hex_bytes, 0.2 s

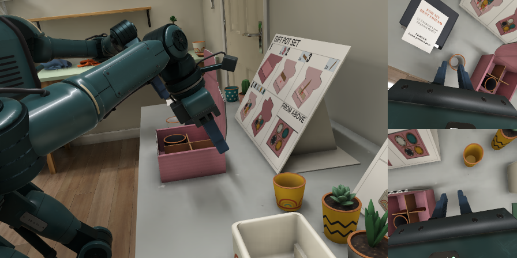R 25 245 571, 37 92 10, 21 2 -98, 26. L -115 233 954, 42 91 5, 39 -13 -91, 26. Base. Camera 363, -3 35 94, 100 10 0

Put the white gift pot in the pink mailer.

9719F582A7EC7FE976C30800800800800800800C33800800800
